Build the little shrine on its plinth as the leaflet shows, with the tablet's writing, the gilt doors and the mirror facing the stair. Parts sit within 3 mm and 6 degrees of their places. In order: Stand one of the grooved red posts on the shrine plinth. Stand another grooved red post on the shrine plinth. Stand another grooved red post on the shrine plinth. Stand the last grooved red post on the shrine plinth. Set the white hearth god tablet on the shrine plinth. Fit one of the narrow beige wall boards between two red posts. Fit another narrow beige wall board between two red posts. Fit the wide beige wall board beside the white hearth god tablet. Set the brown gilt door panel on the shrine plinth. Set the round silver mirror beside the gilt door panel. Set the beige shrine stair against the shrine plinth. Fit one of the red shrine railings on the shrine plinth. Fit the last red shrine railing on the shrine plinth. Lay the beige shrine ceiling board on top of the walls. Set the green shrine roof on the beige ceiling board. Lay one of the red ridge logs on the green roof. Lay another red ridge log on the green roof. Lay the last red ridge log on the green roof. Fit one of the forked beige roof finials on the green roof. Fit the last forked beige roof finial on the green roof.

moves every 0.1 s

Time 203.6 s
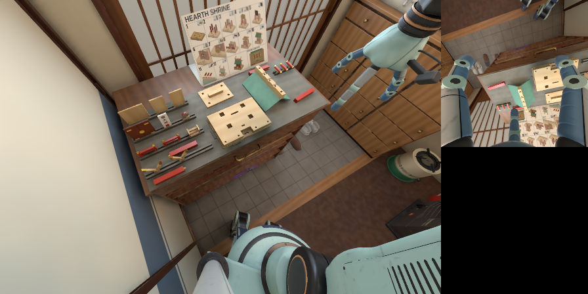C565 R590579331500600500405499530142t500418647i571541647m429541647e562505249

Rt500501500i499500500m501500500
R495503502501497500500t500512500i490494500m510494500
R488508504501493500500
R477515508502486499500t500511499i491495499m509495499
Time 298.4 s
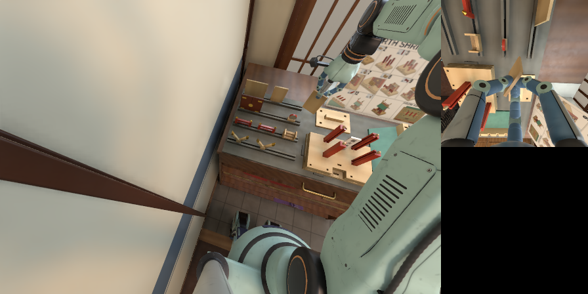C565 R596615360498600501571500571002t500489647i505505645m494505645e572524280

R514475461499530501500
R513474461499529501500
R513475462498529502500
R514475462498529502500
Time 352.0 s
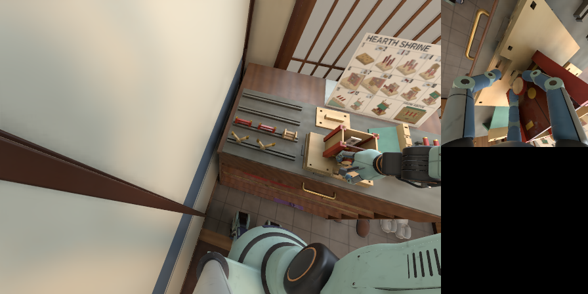C565 R618639298510594532528466590039t500465647i522511648m479510648e574507248

R500507499
R500507500
R500506500
hold
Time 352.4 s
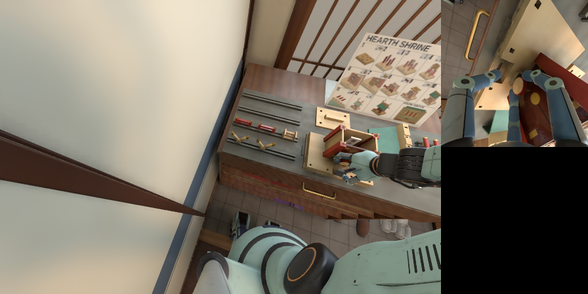C565 R618642298510594533528466590039t500465647i522511648m479510648e576508250

hold
hold
Ri497500499m503500499
Ri499500500m501500500
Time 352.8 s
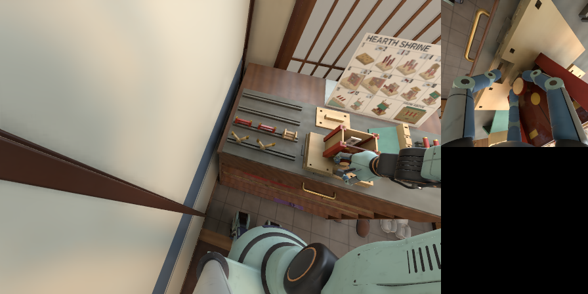C565 R618642298510594533528466590039t500465647i523511648m479511648e576508250

Rt500498500i502501500m498501500
Rt500499500i502501500m498501500
Rt500503500
Rt500505500
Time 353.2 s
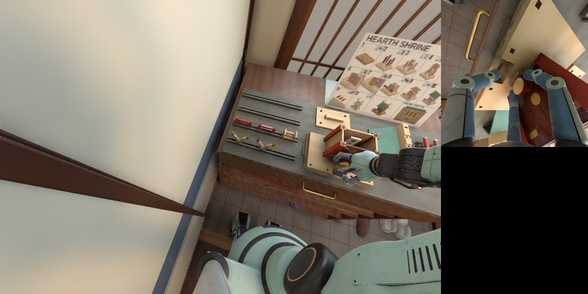C565 R618642298510594533528466590042t500466647i525512648m477511648e576508250

Ri504503499m494504499
Rt500503500i503503499m496504499
Ri502502499m497503499
R500499500i500501499
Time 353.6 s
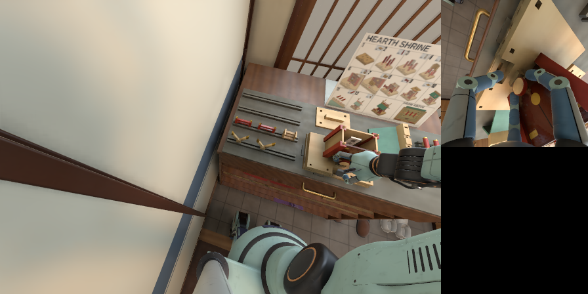C565 R618642298510594532528466590045t500470647i527515647m474515647e576508250

Ri499500499
Rm501500500
R500497499
R499491497
